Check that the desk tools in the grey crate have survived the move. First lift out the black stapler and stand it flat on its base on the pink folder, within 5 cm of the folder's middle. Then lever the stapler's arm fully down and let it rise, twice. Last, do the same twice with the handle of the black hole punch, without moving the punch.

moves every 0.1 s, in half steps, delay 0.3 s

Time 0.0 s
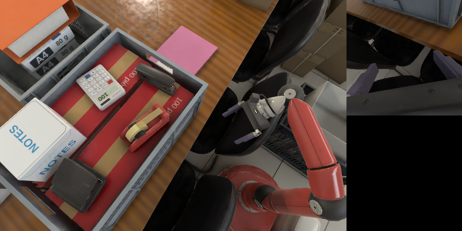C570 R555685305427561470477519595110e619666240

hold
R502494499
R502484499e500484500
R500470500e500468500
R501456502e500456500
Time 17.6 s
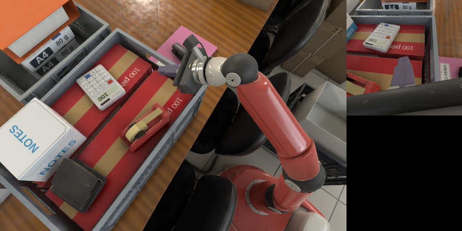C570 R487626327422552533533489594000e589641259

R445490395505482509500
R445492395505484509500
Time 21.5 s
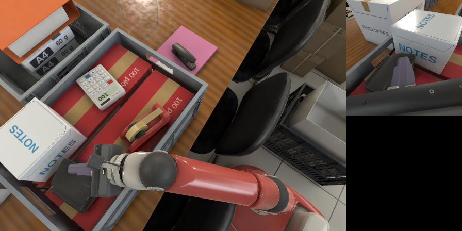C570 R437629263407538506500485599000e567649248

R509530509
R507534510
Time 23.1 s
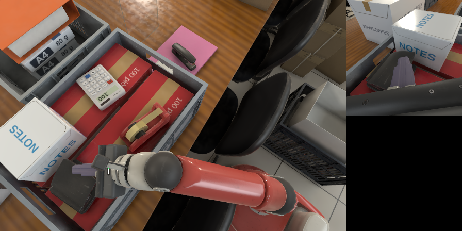C570 R442627263407537506500484599000e570647247

hold
hold
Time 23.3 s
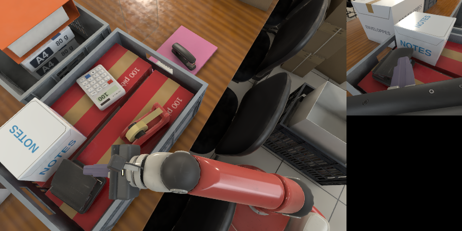C570 R449624262407537506500484599000e578643246

hold
R513496500499500498540
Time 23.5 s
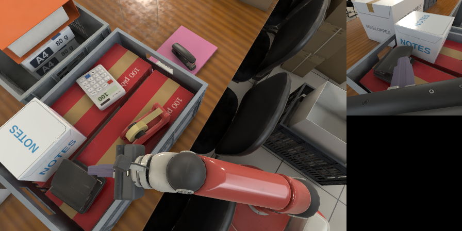C570 R451624262407537506500484599000e581642246

R528494496500498496540
R546492493501498493540
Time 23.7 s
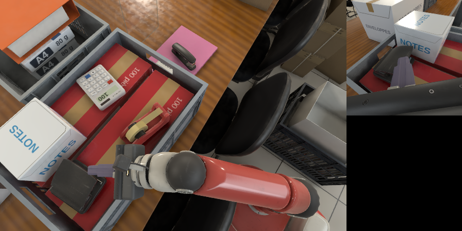C570 R450624262407538506500484599000e581642246

R560490493500496491540
R566488491500496491540
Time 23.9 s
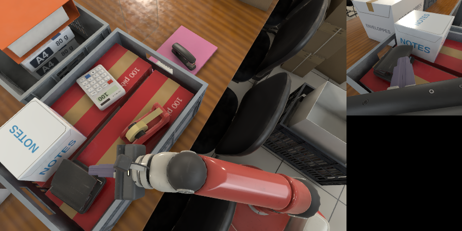C570 R452624262408538505499485599006e582642246

R564488492500496491540
R553492492500498491540
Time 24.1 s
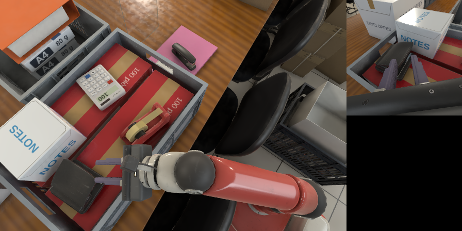C570 R457623261409541505498484599034e585641245

R537494496501498493539
R520496498
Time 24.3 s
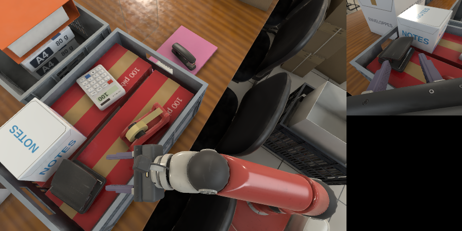C570 R465622260410544503496485599070e592639245

hold
hold
